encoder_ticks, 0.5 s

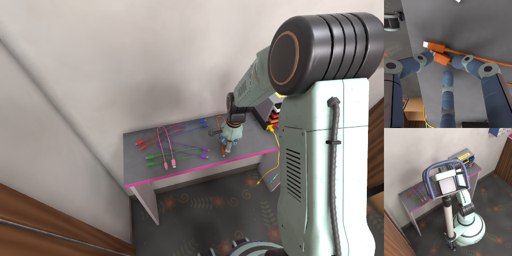R joints 10 29 112 2 32 17, 432 -80 878, -1 0 -100, 88 -48 -1, 26, tips 0 -32 147, 14 8 147, -13 8 147. Torso joints 278. Base. Head -15 50. Camera 47 190 1524, 62 -17 -77, -26 -97 0
2162,2375,3323,2075,2414,2236,26,0,-32,147,14,8,147,-13,8,147,278,0,0,2048,1876,2617

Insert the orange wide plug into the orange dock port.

2162,2391,3323,2076,2397,2235,26,0,-33,147,13,8,147,-13,8,147,278,0,0,2048,1876,2617
